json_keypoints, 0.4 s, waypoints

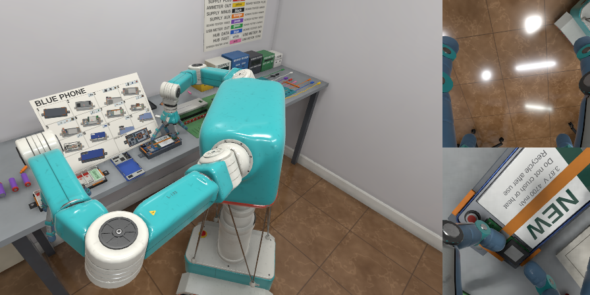R 364 -157 30, 5 6 -100, 80 -60 0, 28, tips 0 -22 111, 91 0 113, 0 20 111, -89 0 114. L 422 412 156, 0 0 -100, 0 -100 0, 126, tips 0 73 123, 73 0 123, 0 -73 123, -73 0 123. Base. Camera -12 762 729, 11 -78 -62, -98 -19 6
{"right": {"points": [358.3, -164.1, 149.3, 344.9, -142.4, 29.6, 383.2, -171.4, 29.7], "thumb": [0.0, -21.8, 111.2], "index": [90.9, 0.0, 112.8], "middle": [0.0, 19.7, 110.9], "ring": [-89.5, 0.0, 114.3]}, "left": {"points": [422.5, 412.1, 275.6, 422.3, 339.0, 155.6, 422.4, 485.1, 155.5], "thumb": [0.0, 72.7, 123.1], "index": [72.8, 0.0, 123.1], "middle": [0.0, -72.8, 123.1], "ring": [-72.8, 0.0, 123.1]}, "base": [0.0, 0.0, 0.000]}

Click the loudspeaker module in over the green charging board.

{"right": {"points": [358.1, -163.6, 153.9, 344.7, -141.8, 34.2, 383.1, -171.0, 34.4], "thumb": [0.0, -20.6, 111.1], "index": [94.9, 0.0, 109.8], "middle": [0.0, 20.7, 110.9], "ring": [-95.4, 0.0, 109.3]}, "left": {"points": [422.4, 412.2, 275.5, 422.4, 339.1, 155.5, 422.4, 485.2, 155.5]}}
